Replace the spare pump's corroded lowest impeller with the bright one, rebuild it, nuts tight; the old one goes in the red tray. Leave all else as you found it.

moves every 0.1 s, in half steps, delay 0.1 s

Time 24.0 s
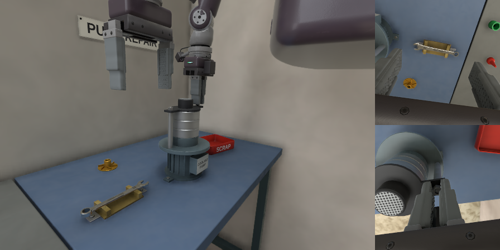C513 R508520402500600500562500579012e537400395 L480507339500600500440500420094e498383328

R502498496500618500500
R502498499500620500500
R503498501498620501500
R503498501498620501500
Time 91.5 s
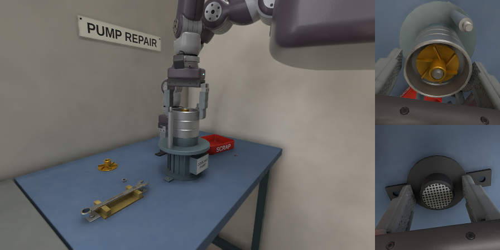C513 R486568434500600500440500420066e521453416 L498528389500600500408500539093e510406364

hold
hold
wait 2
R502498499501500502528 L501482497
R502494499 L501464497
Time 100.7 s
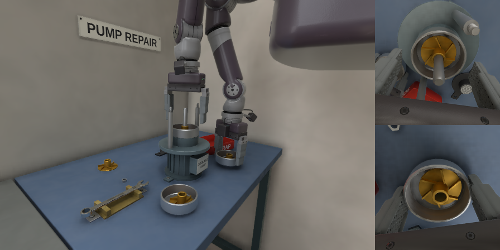C513 R537567405500600500561500421082e522441411 L498531389500600500407500538094e510409365

R499502498
R501502497
R502500499
R502500499
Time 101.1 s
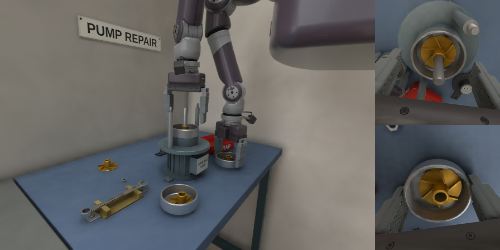C513 R537569405500600500561500421082e522443411 L498531389500600500407500538094e510409365

hold
hold
R502496499
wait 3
R501498497500500500512 L499504498
L499510498
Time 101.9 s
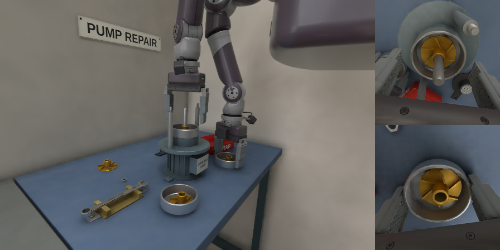C513 R537569405500600500561500421082e522444411 L498531389500600500407500538094e510409365

L499516498
L500522500
L502526499
L503526498
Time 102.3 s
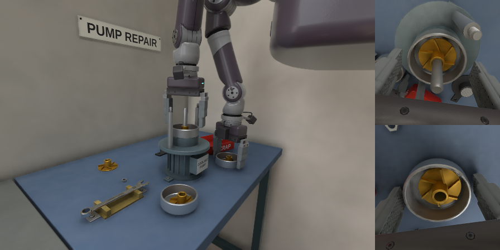C513 R537569405500600500561500421094e522444411 L498534389500600500407500538094e509412367

L502522499
L501516497
L501508497
hold
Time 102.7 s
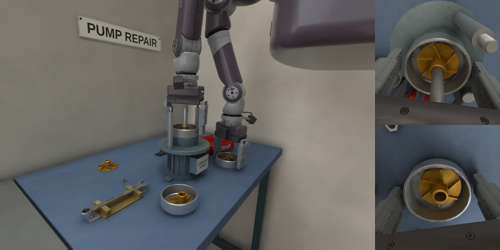C513 R537569405500600500561500421094e522444411 L498540389500600500407500538094e508417368

hold
hold
L502498499500500500475
hold
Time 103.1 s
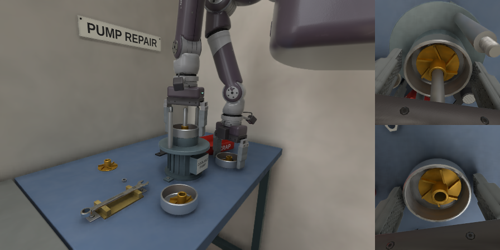C513 R537569405500600500561500421094e522444411 L498540389500600500407500538093e508417368

hold
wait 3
L501482497
L501462497
L500436500
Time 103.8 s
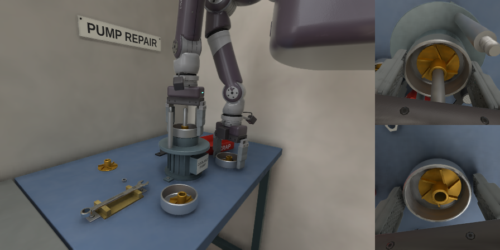C513 R537569405500600500561500421094e522444411 L498539389500600500407500538082e508416368

R502496499 L502416499
R502480499 L502406499
R501456497500498500500 L500412496
R501428497501494502500 L497430483
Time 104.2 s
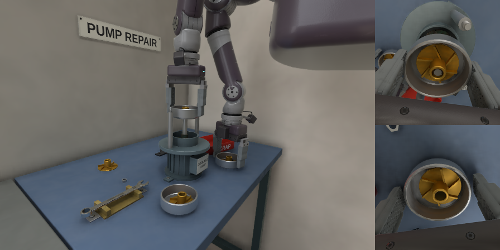C513 R537568405500600500561500421094e522442411 L498523389500600500407500538082e511403362

R499404498504486502500 L492450470500498500500
R494388497508462507500 L485468446500496500500
R488384495512436509500 L477484423500494500500
R479384491519416510500 L472500408500492500500
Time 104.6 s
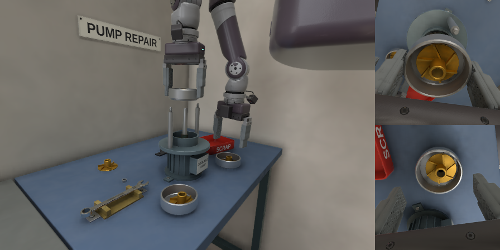C513 R536549405497600503572504430094e525423409 L496513383500600500407500537082e511394354

R469388486524406509500 L471512401498490501500
R456400479530404508500e548404427 L471524401498490501500e479500480
R443414473533404504500e541424423 L473534405498490501500
R427434466535406501500e524446426 L474542407500490500500
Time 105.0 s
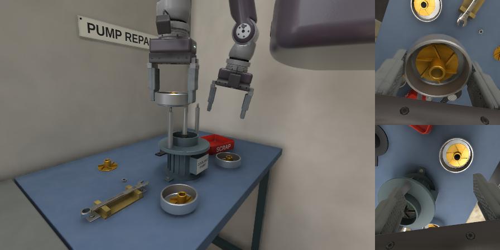C513 R529525403484598514598517490094e534399396 L490516363500600500405500530082e504392346

R418454462535416501500e506470434 L475546415500490500500
R438478469525442499500e497492455 L482536441
R464492481513468499500e493502476 L493520467500496500500
R481500490507482500500e492506486 L499512482
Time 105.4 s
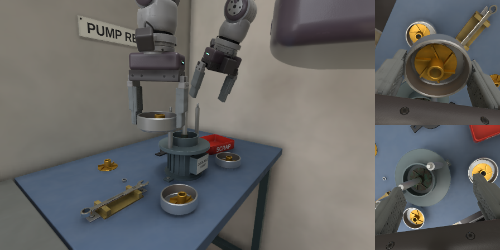C513 R514515396473594523586512550094e536392382 L485525346500600500403500524082e492399340

R482500492507486500500e492508486 L501510486500498500500
R481500490507486500500e490506487 L498510485500498500500e494506494
R480500486507484500500e496504493 L497512483500498500500e477514497
R479500487507484500500 L496512481500496500500
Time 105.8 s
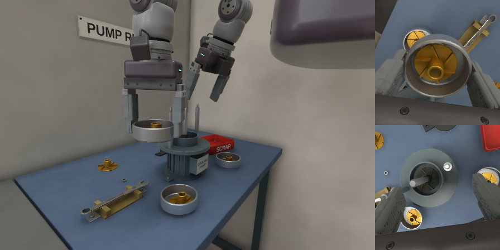C513 R509516394471592525579508561094e535393379 L484528342500600500403500523082e489402339

R478500490507484500500 L497512483
R483500491505486501500 L496514481500498500500
R496502493503492501500 L493538467500496500500
R501500497501496502500 L489560453500492500500
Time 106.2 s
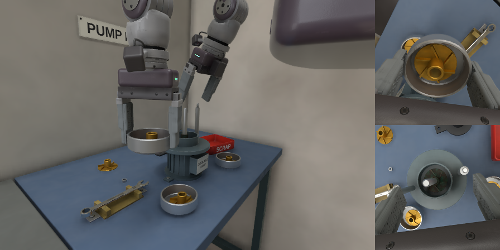C513 R504516391468591526571505570094e533395377 L483532338500600500402500521082e484405338

L493544465
L499512487499498503500
R505498501
hold
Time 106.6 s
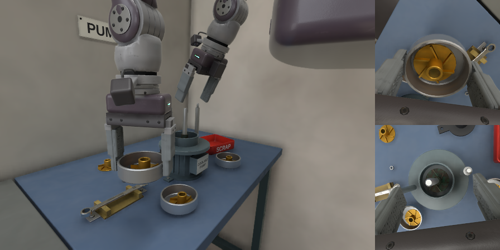C513 R504516391467591526570505571094e533395376 L480541331500600500401500517082e477414334

hold
hold
R500496496486504503460 L500512493
R499492494472510504460 L500530488500498500500
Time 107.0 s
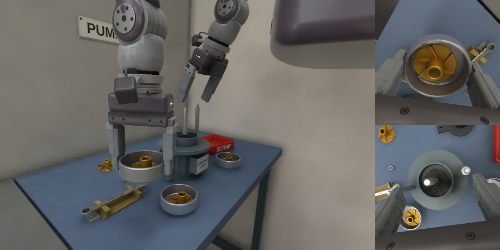C513 R504516391467591526570505571094e533395376 L481541332500600500401500517082e477414334

R499492494466512501460 L501552486500496500500
R499492494466512497481 L500568484500496500500
R500492493472508491500 L501574486500496500500
R500492493479504487500 L501572490500496500500
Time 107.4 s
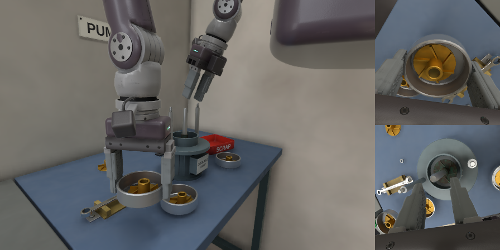C513 R503515389467594508575521562036e536392384 L480553329500600500401500515082e472426332

R501494497491500484500 L501558495
R502496499503496482500 L501540497500498500500
R501498497510492485500 L502520499
R500502500516492491500 L504506500
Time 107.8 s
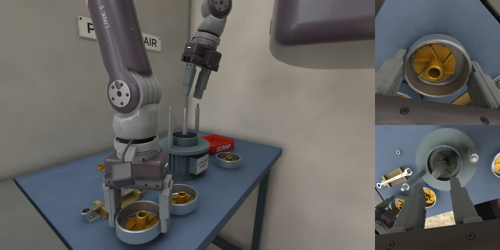C513 R503514388479598501578517560036e536391386 L480567327501600500401501513082e470441331

R502504503519492496500 L504498500
R501504506523490500500 L504498500
R498506504529486502500 L503500501
R492508502530484508500 L501502502
